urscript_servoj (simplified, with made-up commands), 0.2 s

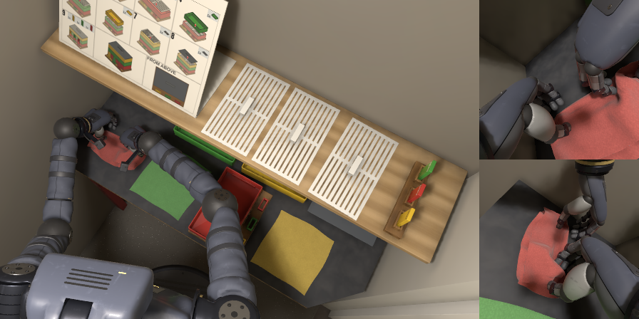R joints 61 -10 -87 44 67 -38 -3, 572 185 736, 0 0 -100, 52 85 0, 30, tips 15 24 125, 21 70 125, 4 69 126, -12 70 122, -28 71 109. L joints 26 13 4 73 29 -68 -31, 625 291 735, -1 0 -100, -93 37 1, 32, tips 15 -23 124, 21 -70 125, 4 -69 125, -13 -70 122, -28 -71 109. Torso joints 674. Base. Camera 86 -214 2115, 35 3 -94, 15 -99 3
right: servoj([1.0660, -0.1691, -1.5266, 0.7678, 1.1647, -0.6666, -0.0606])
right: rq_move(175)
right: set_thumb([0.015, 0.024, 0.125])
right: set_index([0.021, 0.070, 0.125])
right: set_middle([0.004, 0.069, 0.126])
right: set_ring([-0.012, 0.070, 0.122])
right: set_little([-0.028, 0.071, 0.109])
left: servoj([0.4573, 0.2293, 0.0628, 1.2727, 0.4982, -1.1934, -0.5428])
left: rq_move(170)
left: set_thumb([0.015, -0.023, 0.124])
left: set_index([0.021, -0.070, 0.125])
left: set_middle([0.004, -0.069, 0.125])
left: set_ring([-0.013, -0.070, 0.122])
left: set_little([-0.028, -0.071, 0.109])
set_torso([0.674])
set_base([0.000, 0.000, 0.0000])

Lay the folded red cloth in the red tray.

right: servoj([1.0630, -0.1747, -1.5247, 0.7545, 1.1705, -0.6655, -0.0715])
right: rq_move(196)
right: set_thumb([0.015, 0.029, 0.125])
right: set_index([0.021, 0.065, 0.125])
right: set_middle([0.004, 0.064, 0.126])
right: set_ring([-0.012, 0.064, 0.122])
right: set_little([-0.028, 0.067, 0.109])
left: servoj([0.4576, 0.2288, 0.0630, 1.2673, 0.4996, -1.1880, -0.5457])
left: rq_move(191)
left: set_thumb([0.015, -0.028, 0.124])
left: set_index([0.021, -0.067, 0.126])
left: set_middle([0.004, -0.064, 0.125])
left: set_ring([-0.013, -0.065, 0.122])
left: set_little([-0.028, -0.066, 0.109])
set_base([0.000, 0.000, -0.0001])
